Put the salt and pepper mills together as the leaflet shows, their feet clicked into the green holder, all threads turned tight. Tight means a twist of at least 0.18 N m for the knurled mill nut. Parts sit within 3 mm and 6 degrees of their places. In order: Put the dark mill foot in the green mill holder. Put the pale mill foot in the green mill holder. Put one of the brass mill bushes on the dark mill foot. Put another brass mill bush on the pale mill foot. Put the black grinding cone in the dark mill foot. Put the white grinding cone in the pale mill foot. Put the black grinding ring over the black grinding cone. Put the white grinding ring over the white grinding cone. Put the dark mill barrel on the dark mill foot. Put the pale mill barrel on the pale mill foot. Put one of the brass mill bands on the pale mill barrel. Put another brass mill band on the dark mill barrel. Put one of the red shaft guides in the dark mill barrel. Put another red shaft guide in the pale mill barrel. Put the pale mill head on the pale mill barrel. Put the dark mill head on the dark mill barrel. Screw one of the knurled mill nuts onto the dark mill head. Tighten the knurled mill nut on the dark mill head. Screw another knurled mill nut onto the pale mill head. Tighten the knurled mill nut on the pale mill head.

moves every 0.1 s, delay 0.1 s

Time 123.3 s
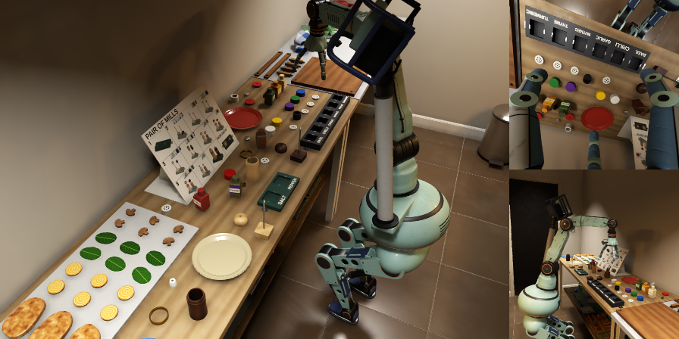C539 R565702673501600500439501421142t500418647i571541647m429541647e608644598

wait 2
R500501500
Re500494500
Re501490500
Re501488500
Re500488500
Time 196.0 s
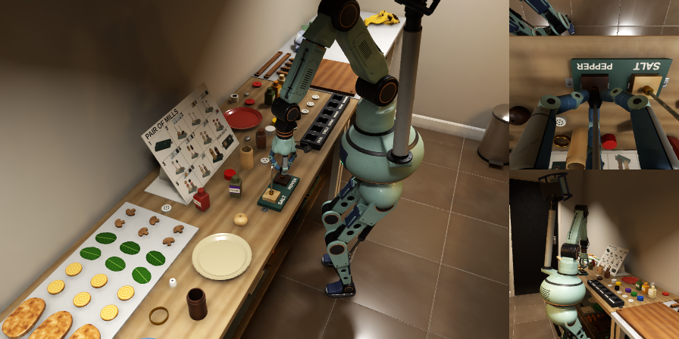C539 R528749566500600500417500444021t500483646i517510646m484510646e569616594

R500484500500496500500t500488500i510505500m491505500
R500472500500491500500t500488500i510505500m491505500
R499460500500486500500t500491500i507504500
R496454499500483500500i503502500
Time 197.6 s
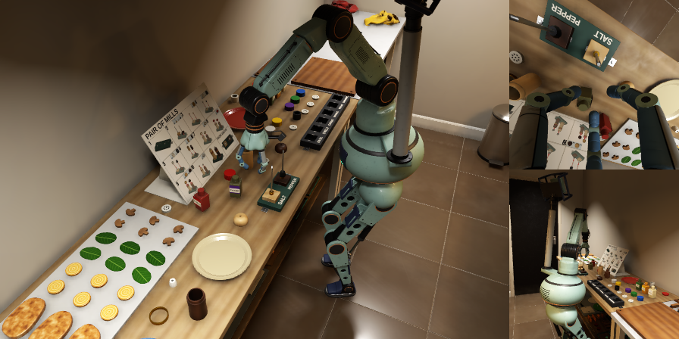C539 R502728545500600500453500412045t500470646i526515647m474515646e563622587

hold
B501502500
B503506500
B505511500
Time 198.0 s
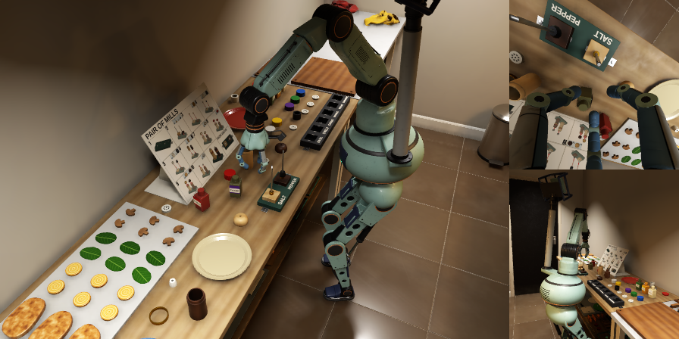C539 R502728544500600500453500412045t500470646i526515647m474515646e562622586

B506515499
B508518499
B510521499
B512525500
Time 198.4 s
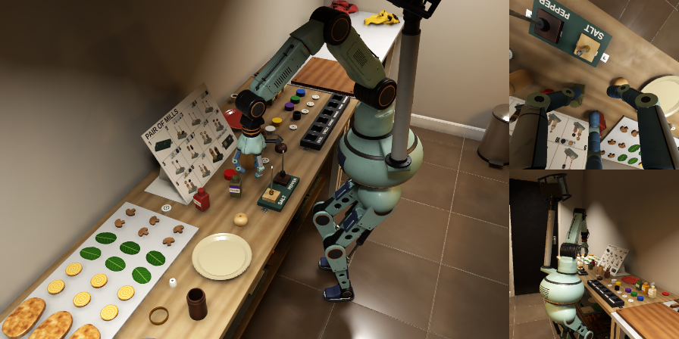C539 R498728536500600500453500412045t500470646i526515647m474515646e559622579

B513528500
B514530499
B515533499
B516535499
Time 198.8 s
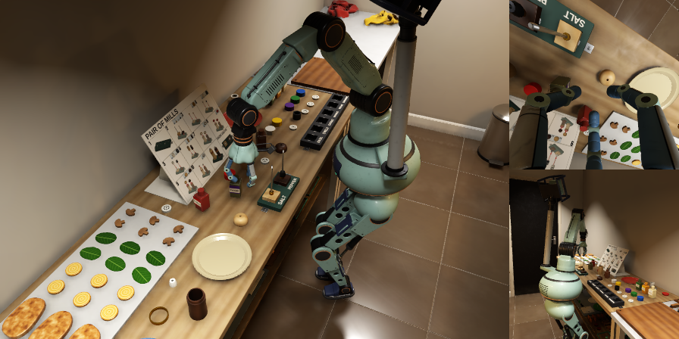C539 R491728524500600500453500412045t500470646i526515647m474515646e552622566

B517536499
B517537499
B517538499
B517538499
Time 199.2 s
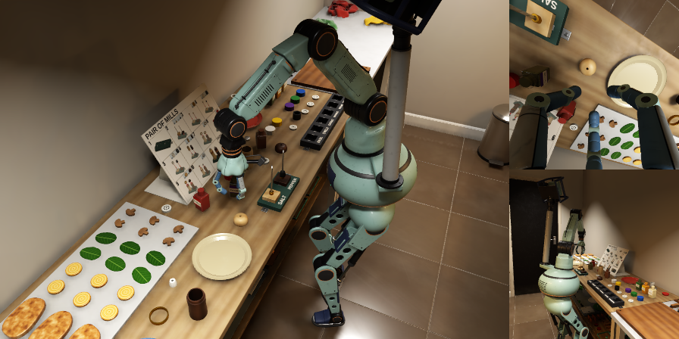C539 R483728508500600500452500412045t500470646i526515647m474515646e544622550

B517537499
B517535499
B516535499
B515533499
